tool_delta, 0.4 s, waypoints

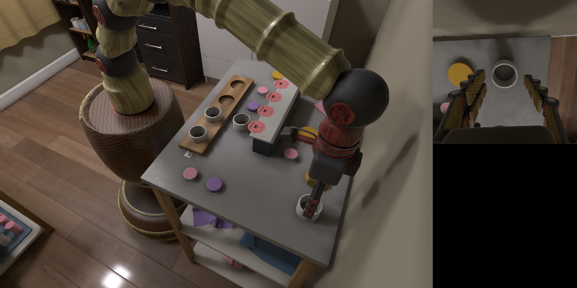R 178 525 280, 1 100 -1, -47 0 -88, 68. Base. Camera 601, -6 76 65, 100 7 0

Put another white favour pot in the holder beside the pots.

R500499536500500499491 B501500500
